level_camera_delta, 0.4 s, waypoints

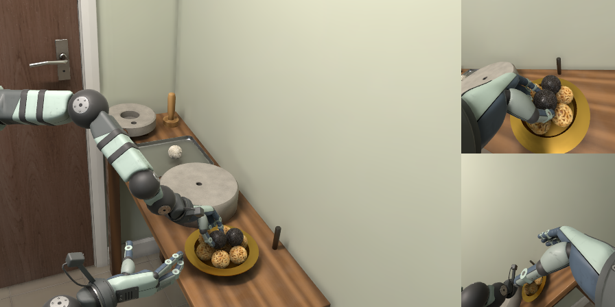R -83 684 736, 21 -5 98, 98 3 -21, 81, tips 13 -10 103, 18 89 104, 3 90 105, -11 90 102. L 43 882 1020, 52 83 -22, -40 0 -92, 27, tips 13 -11 105, 13 -65 105, 5 -38 55, -8 -35 50. Base. Camera 974, 5 52 85, 100 -9 0

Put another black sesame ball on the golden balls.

R500500500500500500500 L500502500500500500485t501495500i500505500m500500500r500500500 B500500500
